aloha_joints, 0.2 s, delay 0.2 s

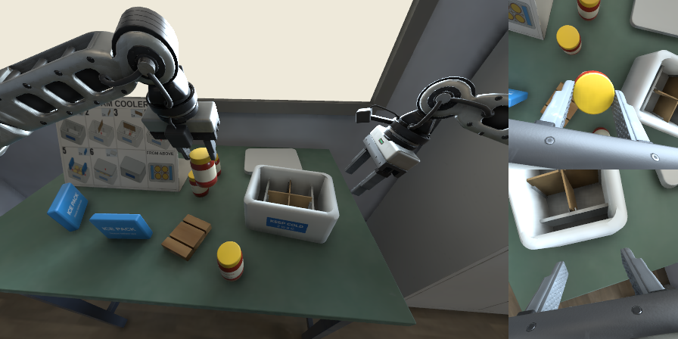R joints 89 59 -81 102 -76 82 -39, 451 -216 152, 5 34 -94, 99 -14 0, 68. L joints 95 43 -72 118 -97 103 76, 427 152 224, 34 2 -94, 6 -100 0, 47. Torso joints 375. Base. Camera 125 6 438, 77 6 -64, 8 -100 0
[1.652, 0.752, -1.260, 2.064, -1.689, 1.793, 1.321, 0.43, 1.551, 1.032, -1.414, 1.788, -1.334, 1.437, -0.674, 0.62, 0.375, 0.000, 0.000, 0.000]

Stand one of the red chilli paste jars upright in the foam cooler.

[1.750, 0.435, -1.356, 1.911, -1.662, 1.749, 1.428, 0.34, 1.550, 1.033, -1.414, 1.789, -1.334, 1.436, -0.675, 0.62, 0.376, 0.000, 0.000, 0.000]
